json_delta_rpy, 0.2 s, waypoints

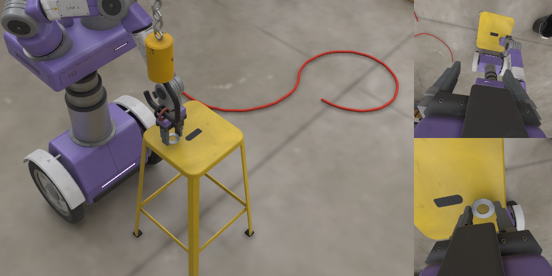R 477 21 686, 0 0 -100, -1 -100 0, 50. L 470 187 1197, 0 0 -100, 0 -100 0, 94. Camera 1388 -785 2036, -45 49 -74, 72 69 2

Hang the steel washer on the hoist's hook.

{"right": {"position": {"x": -0.3, "y": 0.0, "z": 14.8}, "rotation": {"roll": 0.0, "pitch": -0.2, "yaw": 0.1}, "grip": 0.45}, "left": {"position": {"x": 0.1, "y": 0.1, "z": -0.7}}}
